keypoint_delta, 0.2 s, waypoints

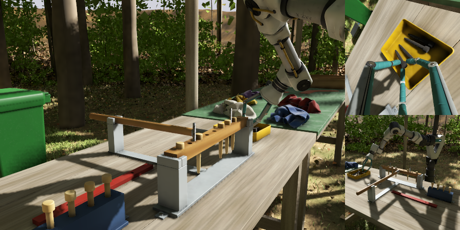R 301 311 1233, -48 79 39, 71 61 -35, 20, tips 0 -12 198, 15 10 200, -16 10 200. Base. Camera 369, 0 21 98, 100 1 0

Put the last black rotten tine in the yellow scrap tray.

R499500500494494503508505496t500493501i504502500m497501500 B500500500
